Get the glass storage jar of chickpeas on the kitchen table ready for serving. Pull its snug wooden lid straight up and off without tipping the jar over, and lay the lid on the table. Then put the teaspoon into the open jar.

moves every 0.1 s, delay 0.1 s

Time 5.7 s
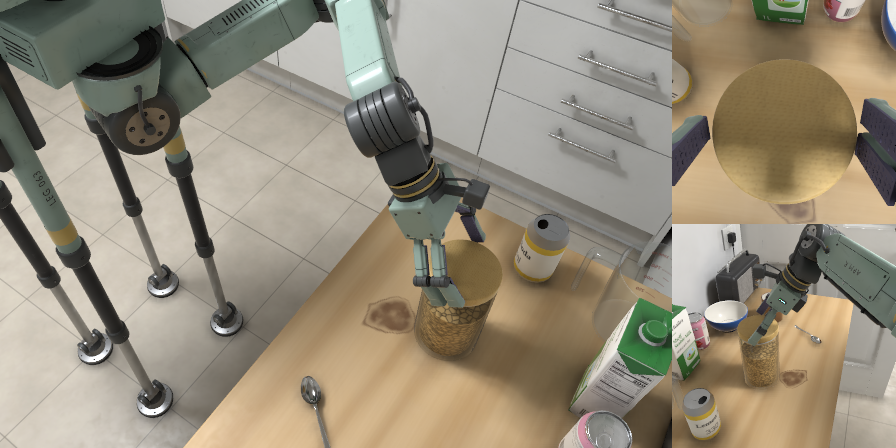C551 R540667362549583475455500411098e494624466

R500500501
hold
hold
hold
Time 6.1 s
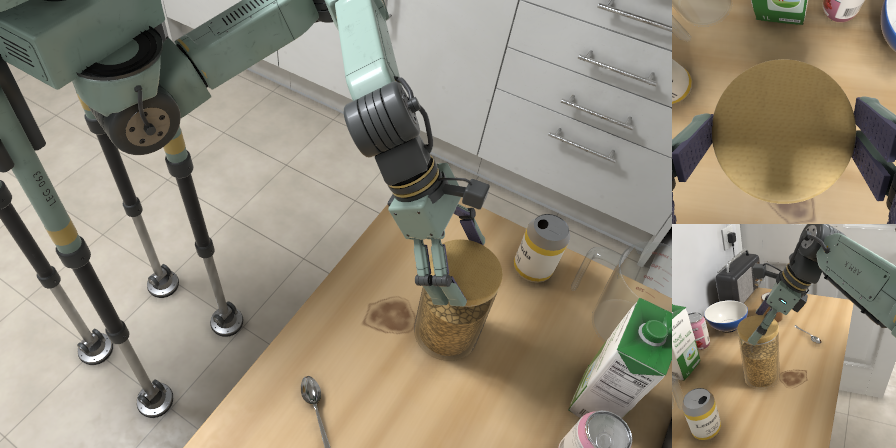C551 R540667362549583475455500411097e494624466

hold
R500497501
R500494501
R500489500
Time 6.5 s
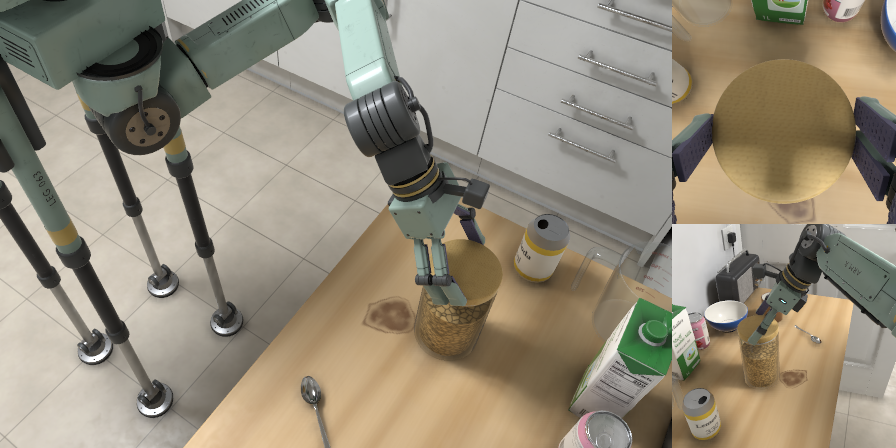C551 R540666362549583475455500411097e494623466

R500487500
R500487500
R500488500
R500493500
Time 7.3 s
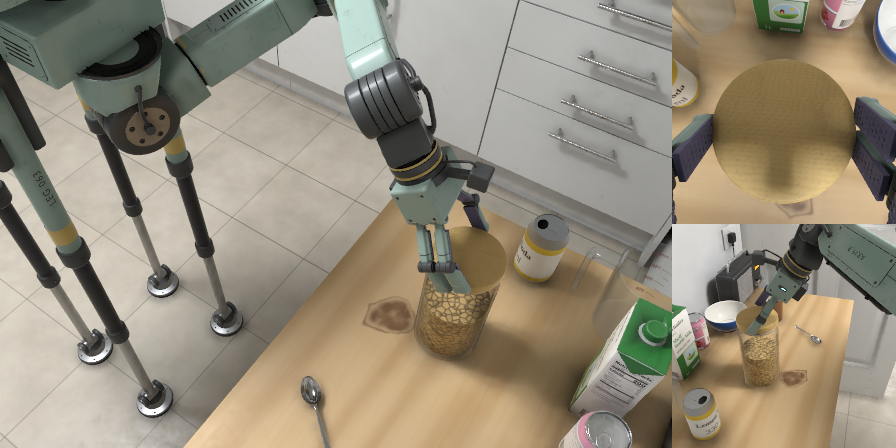C551 R540660361549583475455500411097e494620465

R486499471500504499500
R482498463499505499500
R479499456499506500500e516505465
R477502453500507500500e520515460
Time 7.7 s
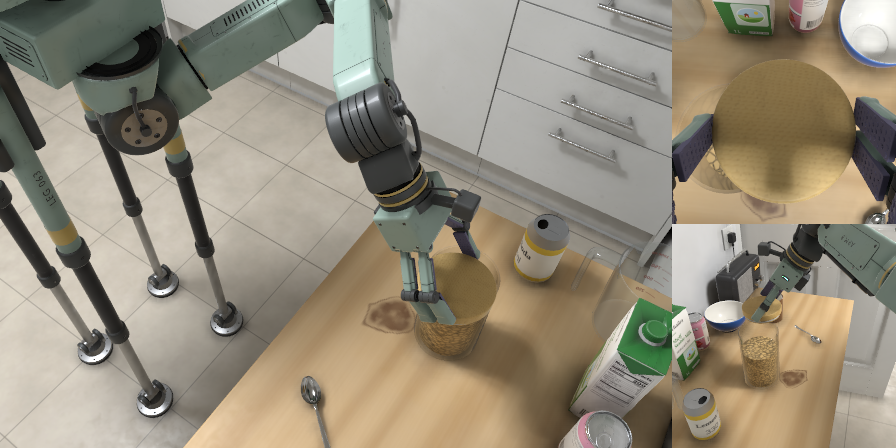C551 R533659346548583471449500414097e499620453

R478511454500508500500
R479520457499508499500
R484533467499507499500
R489543478499506500500
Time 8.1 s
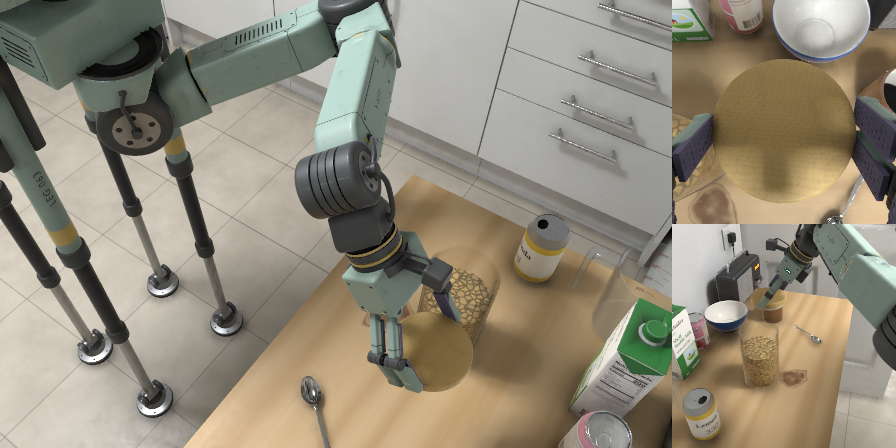C551 R524668328545583467440501420097e505625438

R494550488499506500500
R497553494499505500500
R499552499499504500500
R499549501500504500500
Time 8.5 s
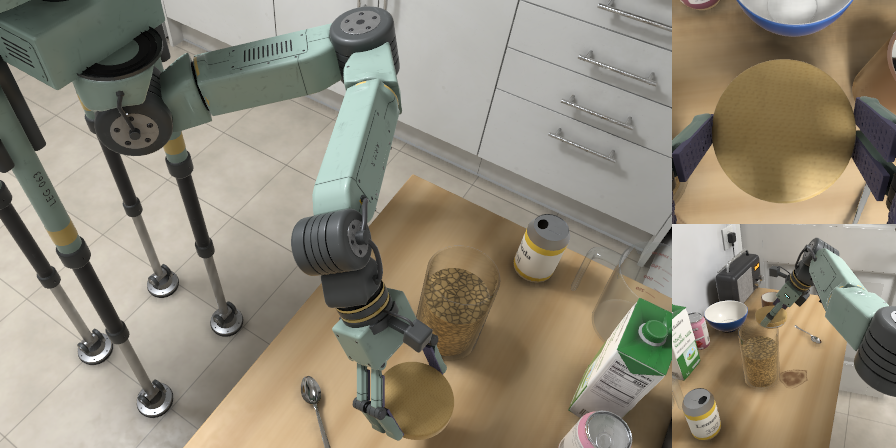C551 R523690324542582462434500425097e508636437

R500540501500503500500
R500530501500502500500
R500520501
R500512500
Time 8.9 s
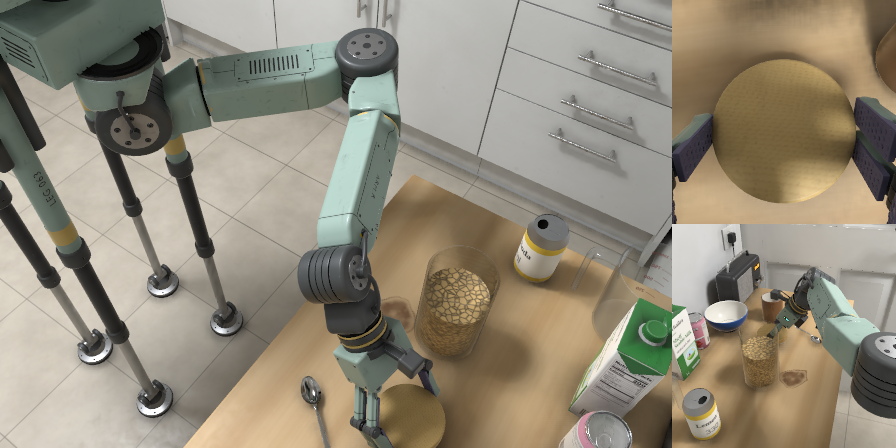C551 R523704324541582461432500427097e509644438

R500506500
hold
hold
R500500500500500500518
hold
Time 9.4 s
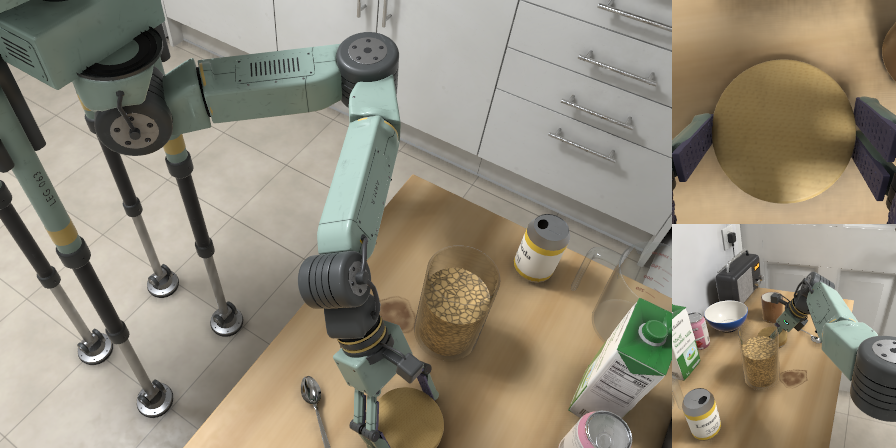C551 R523705324541582461432500427097e509645437

hold
R500500500
hold
hold
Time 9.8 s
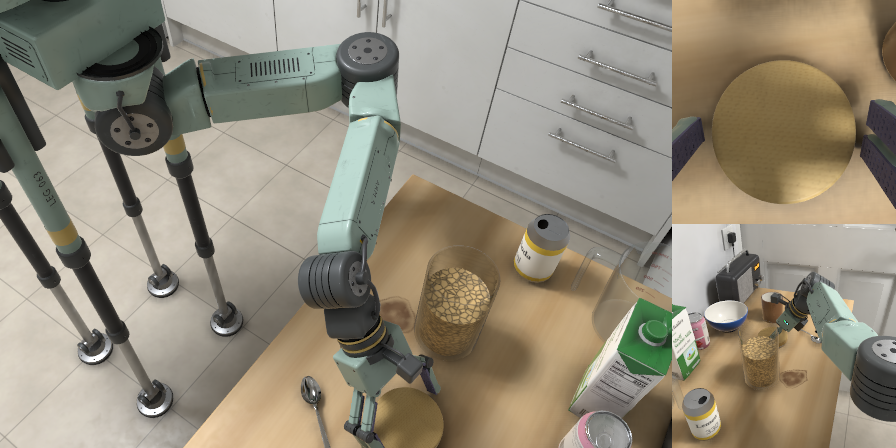C551 R523705324541582461432500427115e509645437

R500496500
R499489501
R497479502
R493471502
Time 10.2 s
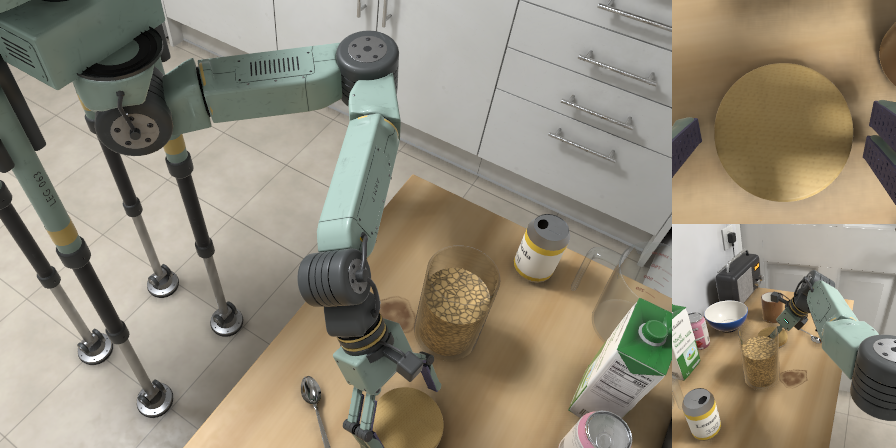C551 R522702325541582461432500427115e508642438

R487472501502504501478
R482480501505509503500
R478489500507513505460
R474495499508515505460
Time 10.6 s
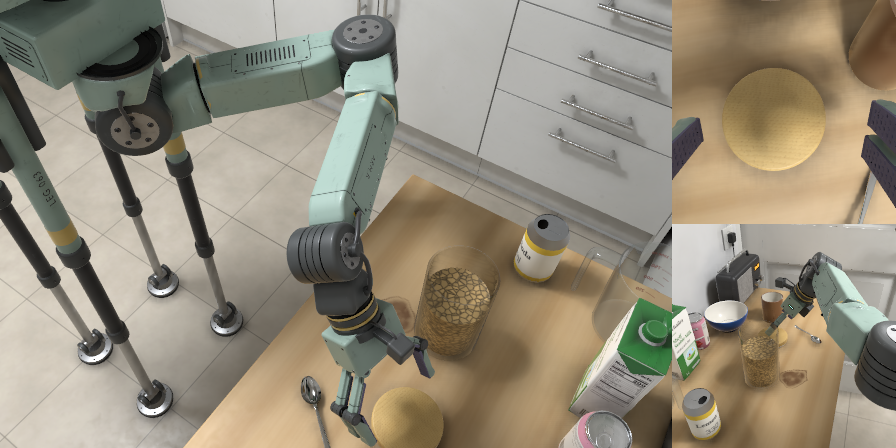C551 R516692325536585462425501433107e508636438

R471500499508515505460
R470504500508514505460
R470508500508514505460
R470513499508515505460
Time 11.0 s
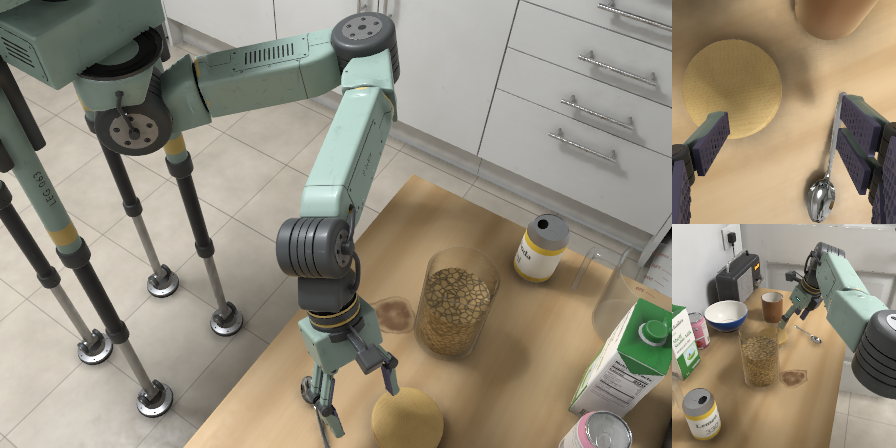C551 R503692325521592466412502452072e508635434

R474515499507513505462
R481512500505509504500
R488507500503506502500
R495503500
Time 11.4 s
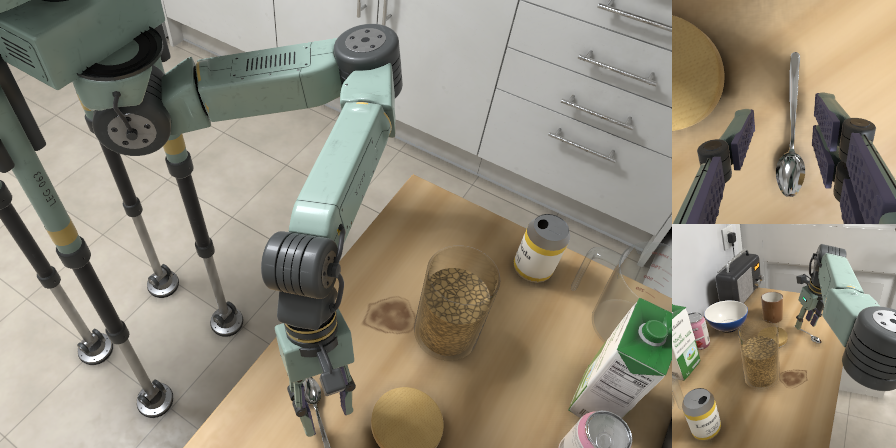C551 R493698325510595472405500467036e509637430

hold
hold
hold
R500505500
